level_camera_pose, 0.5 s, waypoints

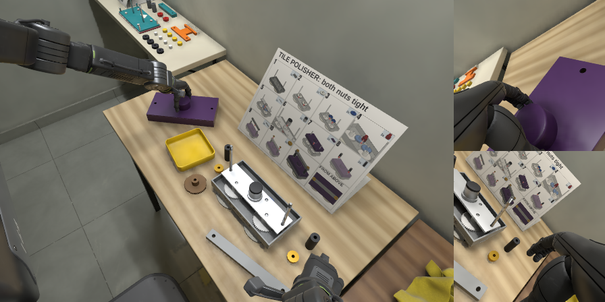R 145 552 122, 0 100 1, 61 0 79, 72, tips 13 -3 104, 20 82 105, 5 82 105, -8 34 56, -18 33 50. L -157 671 753, 0 100 0, -38 0 -92, 66, tips 13 0 105, 20 -78 106, 6 -78 105, -8 -34 56, -18 -33 50. Base. Camera 724, 0 79 62, 100 0 0
R536638281500600501561500579072t500500500i500500500m500500500r500500500l500500500 L461668438500600500462500408066t500500500i500500500m500500500r500500500l500500500 B500500500

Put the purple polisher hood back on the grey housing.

R536638281500600501561500579073t500499500 L461668438500600500462500408048t500491499i500509499m500507500r500501499
